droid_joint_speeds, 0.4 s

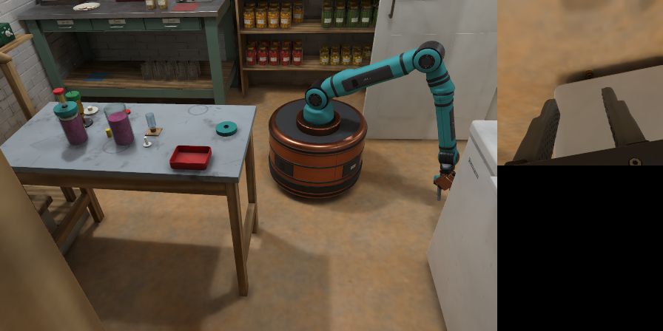R joints -64 55 108 -80 27 142, 481 649 239, 49 -2 -87, 3 100 -1, 44. Base. Camera 2006 -177 1674, -78 -10 -62, -8 99 -6

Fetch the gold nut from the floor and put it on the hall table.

[0.10, 0.40, -0.30, -0.34, 0.03, 0.29, 0.60, 0.000, 0.000, 0.000]
